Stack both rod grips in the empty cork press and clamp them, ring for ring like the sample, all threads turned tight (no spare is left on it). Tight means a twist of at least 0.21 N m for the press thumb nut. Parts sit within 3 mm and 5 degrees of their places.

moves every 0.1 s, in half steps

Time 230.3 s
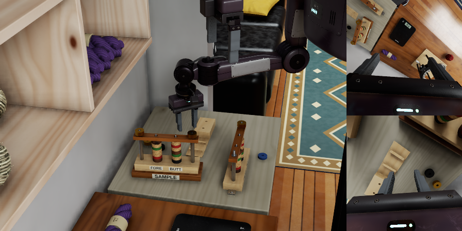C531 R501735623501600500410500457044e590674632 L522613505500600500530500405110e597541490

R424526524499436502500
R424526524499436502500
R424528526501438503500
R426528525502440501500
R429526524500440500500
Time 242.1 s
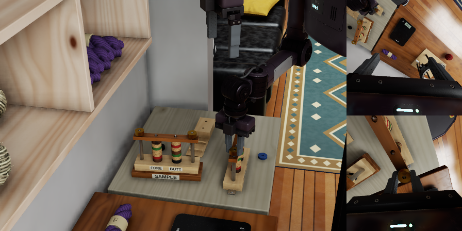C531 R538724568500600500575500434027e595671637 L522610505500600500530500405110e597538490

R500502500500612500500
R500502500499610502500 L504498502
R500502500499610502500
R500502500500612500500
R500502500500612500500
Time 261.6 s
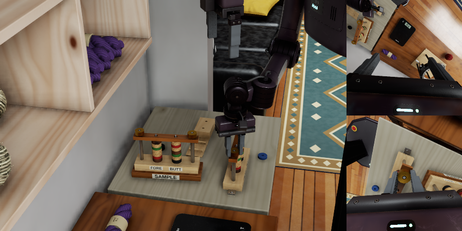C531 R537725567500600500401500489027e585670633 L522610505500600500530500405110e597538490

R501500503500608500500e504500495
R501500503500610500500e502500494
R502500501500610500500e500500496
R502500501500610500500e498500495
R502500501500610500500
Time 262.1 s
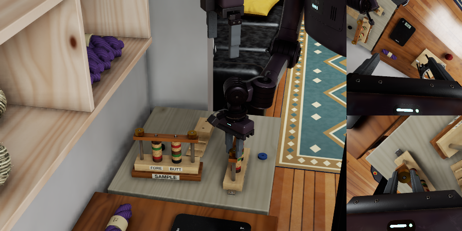C531 R537725567500600500432500574027e586670633 L522610505500600500530500405110e597538490

R504500502500598500500e493500491
R504500502499558502500
R504500502499520502500
hold
hold
R502500501500498500510
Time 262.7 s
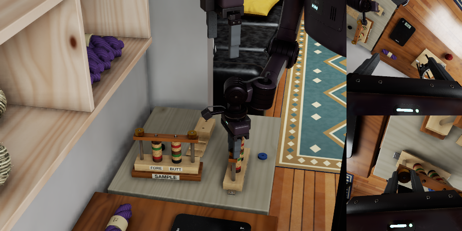C531 R537725567500600500473500596027e584670632 L522610505500600500530500405110e597538490

hold
hold
hold
hold
hold
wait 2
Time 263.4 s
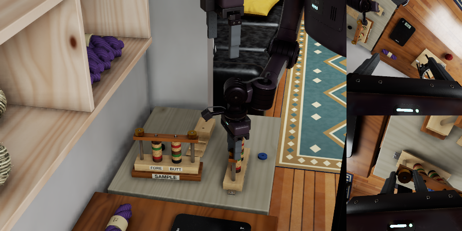C531 R537725567500600500473500596037e584670632 L522610505500600500530500405110e597538490

R503498503e488498493
R503498503500496500500e486498492
R502498501500458500500e509502499
R502498501500416500500
R501498503500396500500
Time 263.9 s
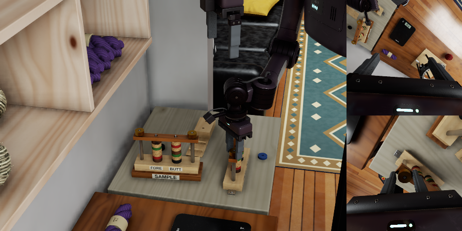C531 R538725567500600500444500583037e585670633 L522610505500600500530500405110e597538490

R501498503499390502500
R502498501498390499500
R502500501500392500500
R502500501500392500500
R501498503500392500500
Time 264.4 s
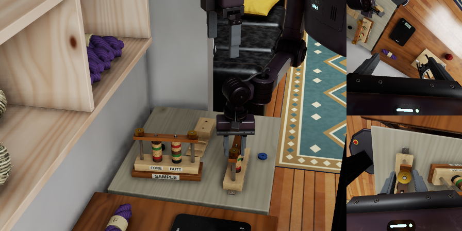C531 R538725567500600501400500504037e591671635 L522610505500600500530500405110e597538490

R501498503498390499500
R501498503498390499500
R502498501500392500500
R502498501499392502500
R502500501500390500500
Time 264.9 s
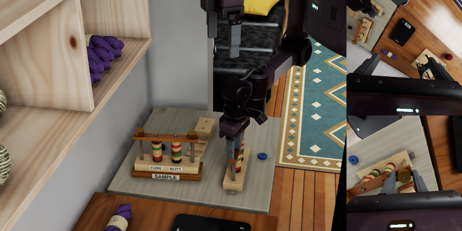C531 R537725567500600500455500411037e596671637 L522610505500600500530500405110e597538490

R502500501500390500500
R501500503500392500500
R501500503500392500500
R502498501500390500500
R502498501500390500500
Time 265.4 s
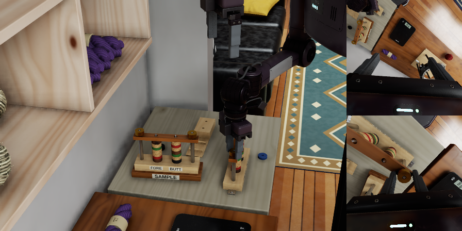C531 R537725567500600500554500416037e598671635 L522610505500600500530500405110e597538490

R502498501500392500500
R502500501500392500500
R502500501500392500500
R501498503500390500500
R501498503500390500500
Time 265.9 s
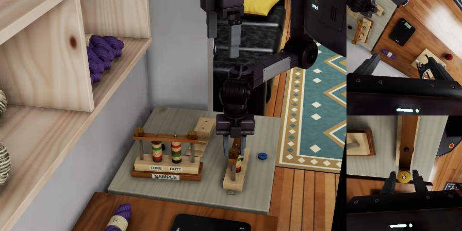C531 R537725567500600500600500504037e598671631 L522610505500600500530500405110e597538490

R502500501500392500500
R502500501500392500500
R502498501500392500500
R501498503502392501500
R501498503500392500500
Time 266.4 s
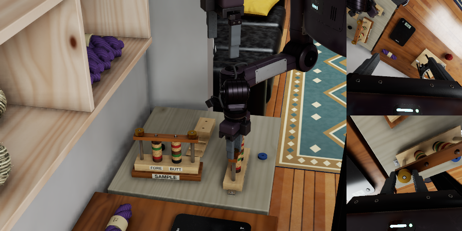C531 R537725567500600500547500588037e596671626 L522610505500600500530500405110e597538490

R504500502500390500500e493498486
R502498501500390500500e494500498
R501498503500390500500e496500498
R501498503500392500500e496500498
R503500503500392500500e496500498
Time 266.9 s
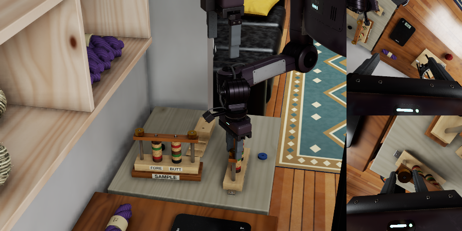C531 R537725567500600500448500586037e596670624 L522610505500600500530500405110e597538490

R502500501500396500500e496500500
R502498501500432500500
R501498503500474500500
hold
hold
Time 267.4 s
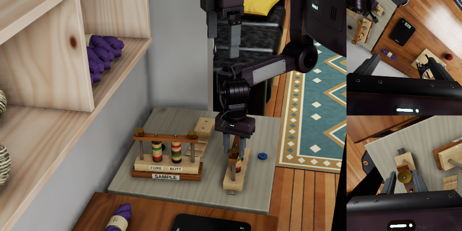C531 R538725567500600500413500549037e596670624 L522610505500600500530500405110e597538490

R502498501499500502463
hold
hold
hold
hold
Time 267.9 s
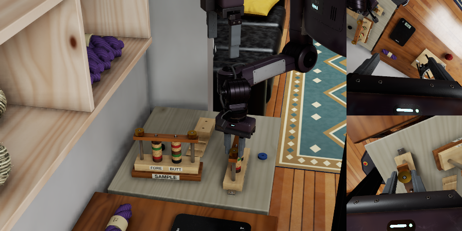C531 R537725567499600500413499549027e596671624 L522610505500600500530500405110e597538490

R502500501
R502500501500506500500
R502500501500542500500
R502500501498584499500
R502500501498604499500
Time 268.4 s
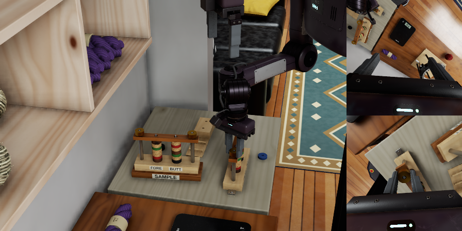C531 R537725567499600500433499574027e596671626 L522610505500600500530500405110e597538490

R502500501498610499500
R502500501498610499500
R502500501498608499500
R502500501498608499500
R502500501497608501500
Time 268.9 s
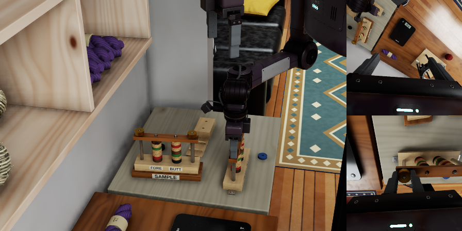C531 R537725567500600501529499596027e598671631 L522610505500600500530500405110e597538490

R502500501497608501500
R502500501497610501500
R502500501499610502500
R502500501499608502500
R502500501499608502500
